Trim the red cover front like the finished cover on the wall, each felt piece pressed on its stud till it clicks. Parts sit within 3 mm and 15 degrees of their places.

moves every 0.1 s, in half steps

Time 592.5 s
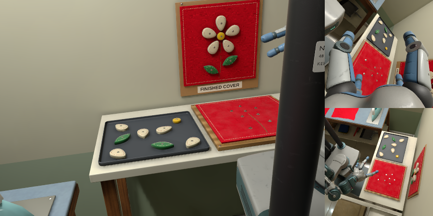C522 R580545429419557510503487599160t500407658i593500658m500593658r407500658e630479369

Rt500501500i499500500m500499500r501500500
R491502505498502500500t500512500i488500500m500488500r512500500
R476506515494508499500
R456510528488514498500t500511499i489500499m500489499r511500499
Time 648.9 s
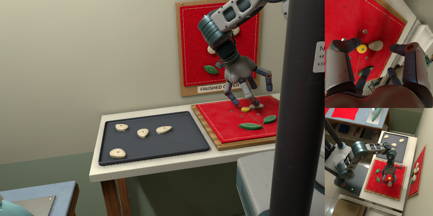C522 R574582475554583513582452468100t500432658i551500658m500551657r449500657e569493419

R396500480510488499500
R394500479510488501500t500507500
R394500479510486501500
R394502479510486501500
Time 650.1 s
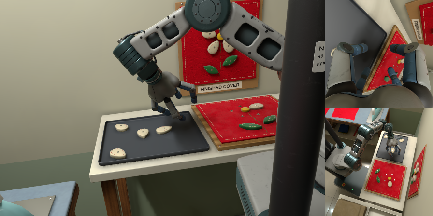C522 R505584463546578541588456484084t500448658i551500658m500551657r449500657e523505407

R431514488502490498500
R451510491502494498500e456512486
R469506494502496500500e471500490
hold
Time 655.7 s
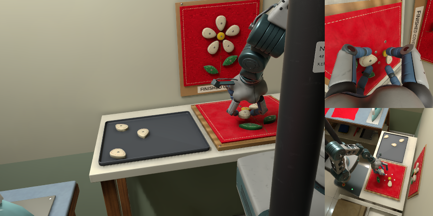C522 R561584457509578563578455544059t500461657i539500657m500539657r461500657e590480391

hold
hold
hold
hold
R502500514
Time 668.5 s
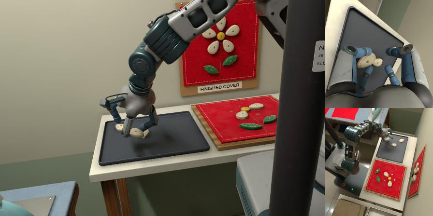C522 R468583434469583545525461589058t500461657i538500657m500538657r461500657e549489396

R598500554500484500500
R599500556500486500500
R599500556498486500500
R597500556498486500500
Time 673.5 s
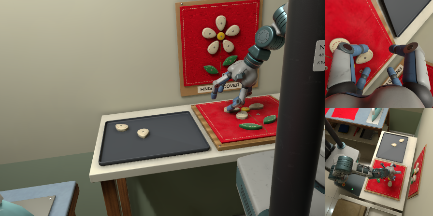C522 R552586482454584530485459590080t500450657i549500657m500549657r450500657e604486413

R515482526520500489500
R516490528522500487500
R513496522516500490500
R507502511509500495500
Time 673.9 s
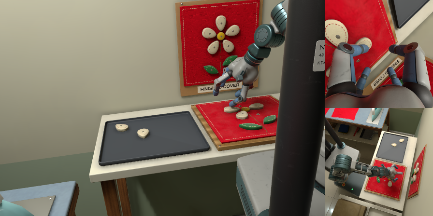C522 R555584487460582540481450584080t500450657i549500657m500549657r450500657e604485410

R501508504
R500510500
R500514498
R500518498
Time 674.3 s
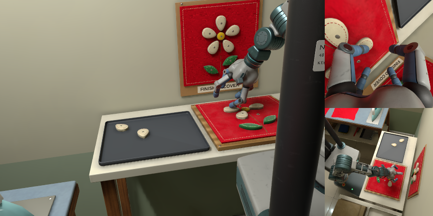C522 R555586487461582542481448583077t500453657i549500657m500549657r450500657e603485411

R500526498
R500530498t500496501e496516512
R500532500t500493502e497514510
R499534504t500489503e496518512
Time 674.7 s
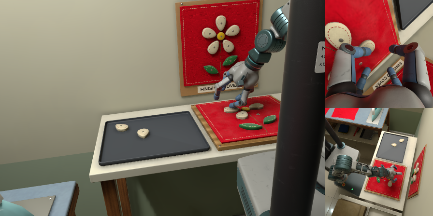C522 R555588486461582541481449584069t500461654i549500657m500549657r450500657e603486412

R499532506t500485504e494512513
Rt500482505e494512513
Rt500479505
Rt500476505
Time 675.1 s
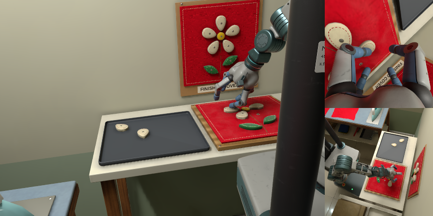C522 R555588486461583540481450584069t500461654i549500657m500549657r450500657e603487412

Rt500474505
Rt500472505
R499528506t500470505i502500500m500501500r499500500
R499512504t500468504
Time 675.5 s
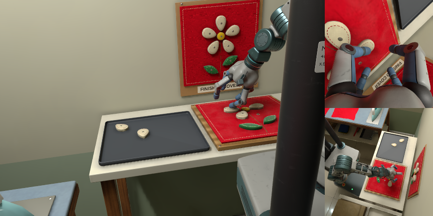C522 R555587487461583540481450584072t500458656i549500657m500549657r450500657e603487412

R498494502t500469503
R483484494502502502500t500471501
R463478487499502504500t500476499
R438484483499502506500t500486499
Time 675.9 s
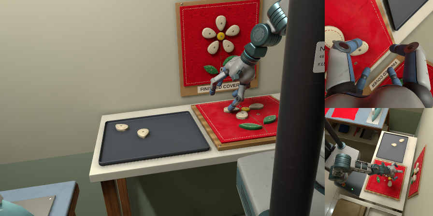C522 R550582486460582540482450585103t500428658i551500657m500550657r449500657e603485409

R420492483499504508500t500512499
R406498479497506508500t500520499
R398500478495508507500t500519499
R396500476495506509500
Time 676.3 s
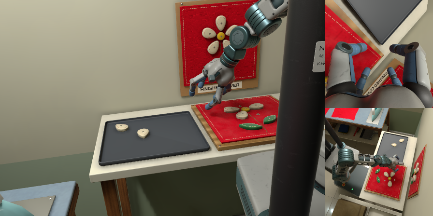C522 R530582481457581540489452587084t500446658i551500657m500550657r449500657e593484410

R396500476495506509500t500504500
R398500476495506509500
R396500476495506509500t500501500
R396500476495506507500
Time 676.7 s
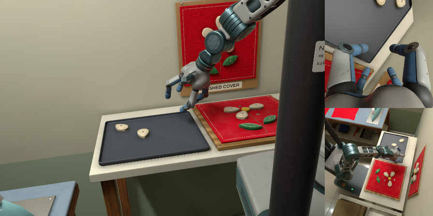C522 R508582476453580538496455589082t500449658i551500657m500550657r449500657e582486412

R396502476497506508500
R396502476499506508500e439522502
R397504474499508506500
R397508474501508504500
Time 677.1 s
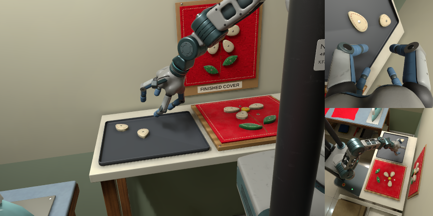C522 R488582472452579539502457590082t500449658i551500657m500550657r449500657e568490412

R397514474504506503500
R408516477504506503500
R424514479
R443512486502504502500
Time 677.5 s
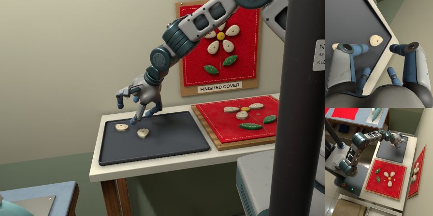C522 R467585466453577542507455589082t500449658i551500657m500550657r449500657e552495412

R463508491
R482502496
hold
hold
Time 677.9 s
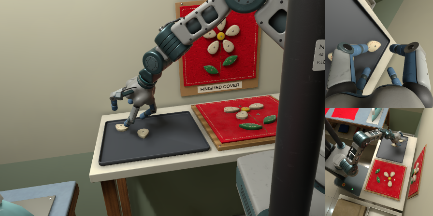C522 R463586465453577543508455589082t500449658i551500657m500550657r449500657e548496411

hold
hold
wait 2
R485502504502500500500
R469506508
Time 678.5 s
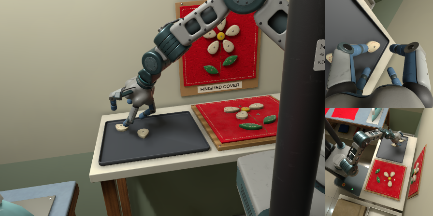C522 R461586466452576544508454589082t500449658i551500657m500550657r449500657e547497411

R454512512502502500500
R447514515
R456514512
R471514508
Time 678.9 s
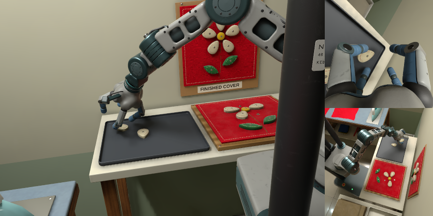C522 R451590469453576545509454588082t500449658i551500657m500550657r449500657e538502413

R487516504
R496524501
R498526500
R500524498
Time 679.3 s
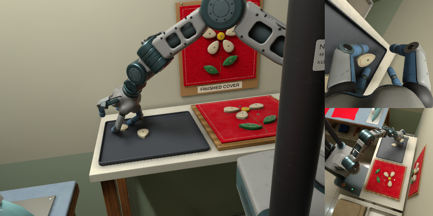C522 R450593469452576545509454588080t500450657i551500657m500550657r450500657e535505414

hold
R502516500
Rt500497501
Rr497500501
Rt500496501
Rr496500502
Rt500504500i495500500m500495500r504500501
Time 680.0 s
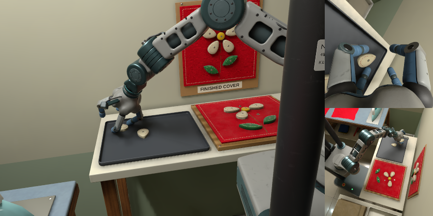C522 R450593469452576545509454588079t500452657i551500657m500550657r452500657e535505414

R504518503t500511501i489500501m500489501r511500501
R503518505t500511500i489500500m500488500
Rt500504500i490500500m500495500r504500500
Rt500501500i495500500m500495500r501500500
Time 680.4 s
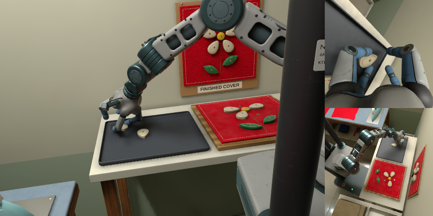C522 R450595469453576545509454588058t500462657i539500657m500540657r462500657e535505415

Rt500502499i498500499m500497499r503500499
R502506502t500502500
Rr503500500
R502502500m500499500
R502498500
R502490500
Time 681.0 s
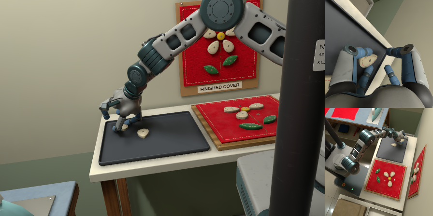C522 R451595469453576545509454588055t500463657i538500656m500537657r463500657e535505414

R502478500
R504466501i499500500
R516460500
R534458501
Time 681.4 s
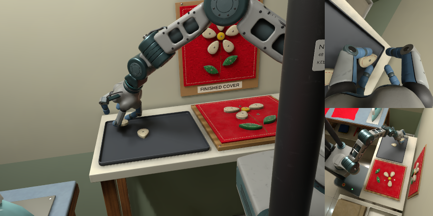C522 R452588469453576545509454588055t500463657i538500656m500536657r462500658e538501414

R561464500
R581474501
R595486501500502500500
R601496500
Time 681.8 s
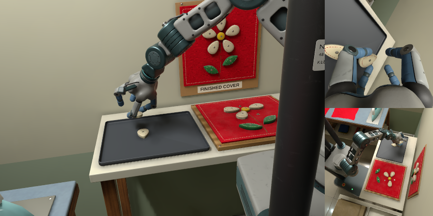C522 R468582469453576545510453588055t500463657i537500656m500536657r462500658e552494412

R603500498
R603500500498502500500e581478487
R603500500
R603500500
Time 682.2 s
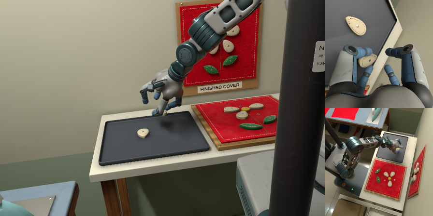C522 R490582469453576546511454588055t500463657i537500656m500536657r462500658e568489409

R603502500
R603502500500502500500
R603500500
R603500500
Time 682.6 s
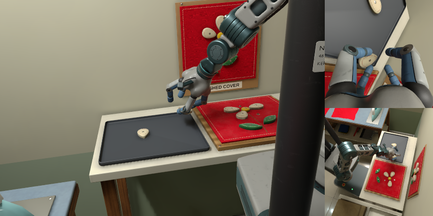C522 R512583469453575546512453588055t500463657i537500656m500536657r462500658e583484405

R603500500
R603500500498502498500
R603500500
R603502500
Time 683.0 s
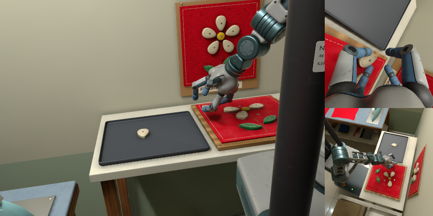C522 R534582469454576547512453588054t500463657i537500656m500536657r462500658e597481401

R603502500500502500500
R603502500
R601502500
R601506500498502500500
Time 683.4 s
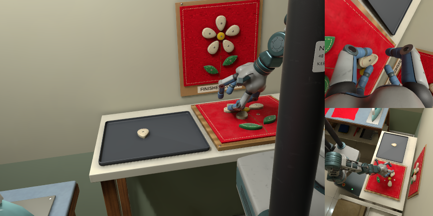C522 R556583469455576547513453587054t500463657i537500656m500536657r463500658e609480396

R591506500
R577506500
R556506502
R538504501
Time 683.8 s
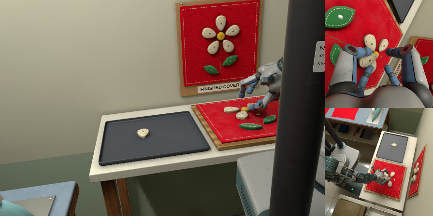C522 R573584469455576547514454588054t500463657i537500656m500536657r463500658e616481394

R518502500
hold
R500500500
hold
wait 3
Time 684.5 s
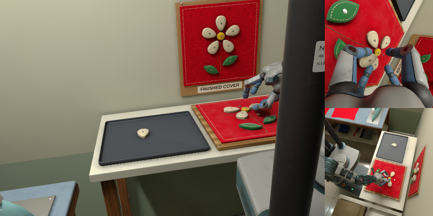C522 R575584469455576547514454588054t500463657i537500656m500536657r463500658e617481394

R500504502500502500500
R499508504
R497512504
R500514502
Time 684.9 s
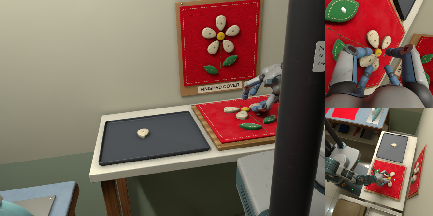C522 R575586470455576547514454588054t500463657i537500656m500536657r463500658e617481395

R500518502500502500500e501514506
R500520500e499510510
R500516498e499508510
R500512502e499504508
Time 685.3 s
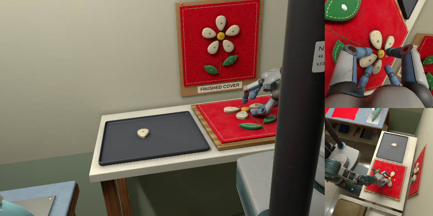C522 R575590470456576547515454588054t500463657i537500656m500536657r463500657e617483398

R500506500
R500504500
R500504500
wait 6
Ri501500501r501500500
R500500500t500496500i505500501m500505500r495500500
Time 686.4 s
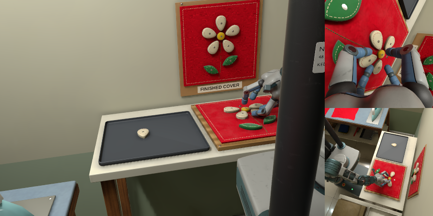C522 R575590470456576548515454587055t500462657i538500657m500536657r464500657e617484398

Rt500490500i510500501m500511501r489500500
R500498500t500489500i511500500m500512500r487500500
R500494498t500490500i508500500m500509500
R500492498t500492500r493500500
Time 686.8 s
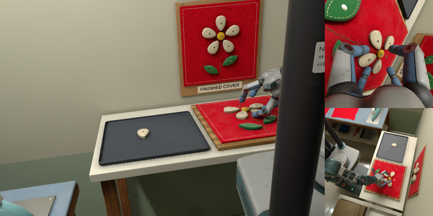C522 R575589470456576548515454588077t500452657i548500657m500548657r452500657e617483398

R500486500t500494500
R500480502t500498500r499500500
R505476509505500495500t500502500
R510476517512500489500
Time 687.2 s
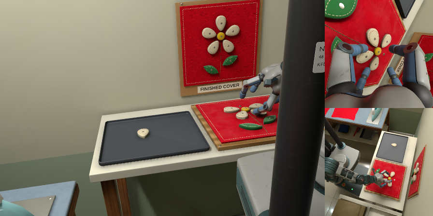C522 R576585471458576549514452586081t500449657i549500657m500549657r450500657e617482395

R513482524516500484500
R517490527517500480500
R514498518512500486500
R505502509507500493500
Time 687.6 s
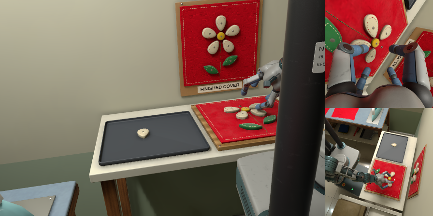C522 R579583475465575556508442581079t500451657i549500657m500549657r450500657e615481393

R502506502
R500510502
R500514500
R500518498
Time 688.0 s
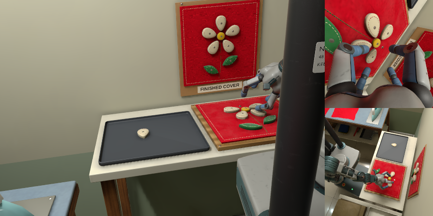C522 R579585476466574558508441581076t500454656i549500657m500549657r450500657e615481394

R501524496t500498501
R500528498
R502530500t500492502
R504532503t500488503
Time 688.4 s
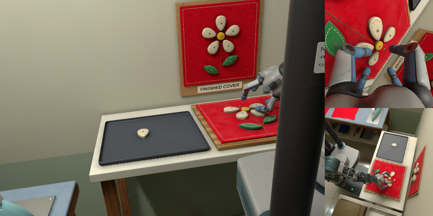C522 R579587474465575557508442581068t500462654i549500657m500549657r450500657e614482396

Rt500484504
Rt500480505
Rt500477506
Rt500474506
R503526506t500472506
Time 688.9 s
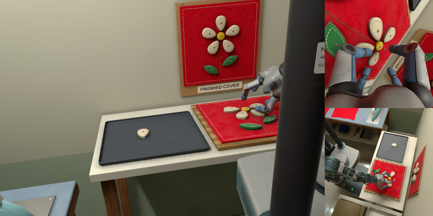C522 R579587474465575557508442581068t500462655i549500657m500549657r450500657e614482396

Rt500470505
R503526505t500467504i502500500m500502500r499500500
R503510505t500465503
R499492504t500465502
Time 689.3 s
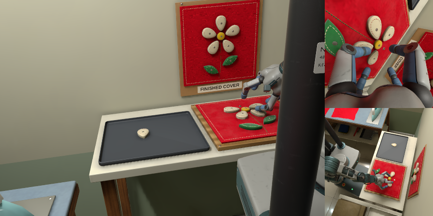C522 R579586475466575557508442581075t500456657i550500657m500550657r450500657e615482395

R482480496500502500500t500467500
R459476486500506502500t500473499
R433486487499510504500t500483499
R415492488499514506500t500511500
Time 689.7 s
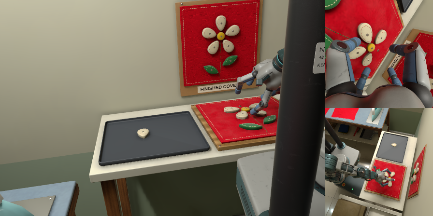C522 R571581474467575558512443581107t500424658i551500657m500551657r450500657e612479392

R401498484497516506500t500522500
R393500483497518506500t500521499
R389500483497518508500t500512499
R389500483497518508500
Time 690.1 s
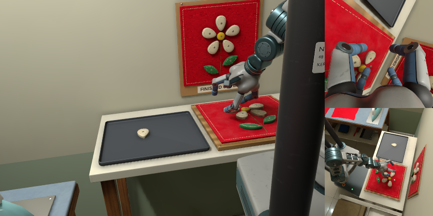C522 R549581471470575560525446580085t500447657i551500657m500551657r450500657e600479395

R392502481495518507500e427514516
R392502481495518507500e426518512
R392500481495518505500
R389500483495518505500
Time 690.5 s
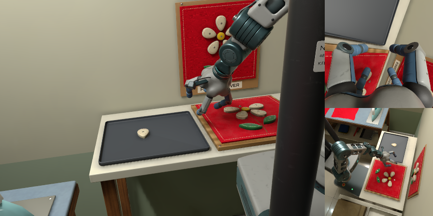C522 R526581467475576560538450578083t500449657i551500657m500551657r450500657e583482398

R389502483495518505500
R392502481495518505500
R392504481497516504500
R390506481500516502500
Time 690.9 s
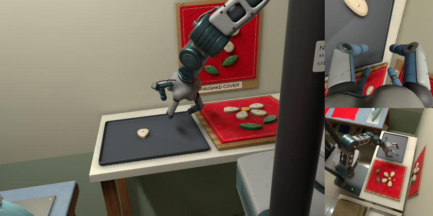C522 R506582463479577560549455574083t500449657i551500657m500551657r450500657e564487400

R390508479500518500500
R392512479500518500500
R401516482500514500500
R417516485502512500500
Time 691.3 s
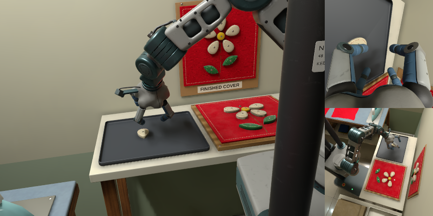C522 R483584459487577562558455568083t500449657i551500657m500551657r450500657e542496400

R441512488502510502500
R459508492500506502500
R480504497
hold
